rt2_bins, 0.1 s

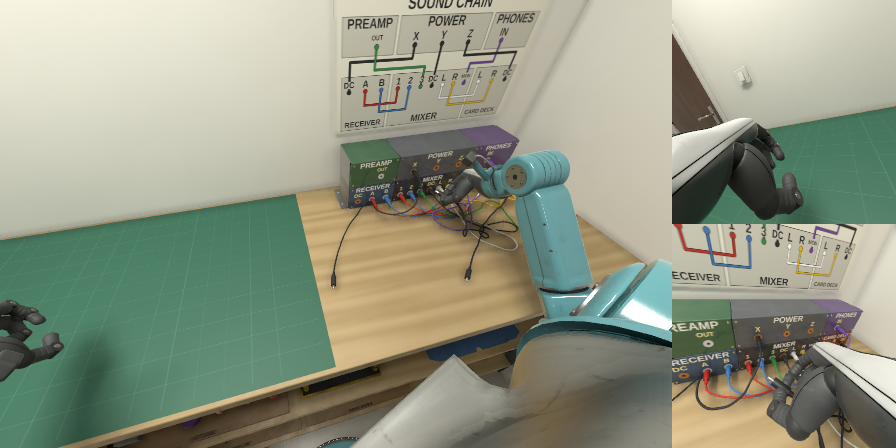R 408 -528 113, 41 32 -85, 49 -87 -9, 0, tips 22 38 105, 19 57 107, 7 45 63. L 525 242 119, 38 -28 -88, -90 -32 -29, 12, tips 17 -28 107, 17 -66 108, 6 -44 74. Base. Head -33 45. Camera 150 -44 509, 59 -39 -71, -55 -84 0

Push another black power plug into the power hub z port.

0 129 119 129 130 132 111 255 128 128 128 128 128 128 128 128 128 128 128 128 128 128 128 224 128 128 128 128 128 128 128 128 128 128 128 128 128 128
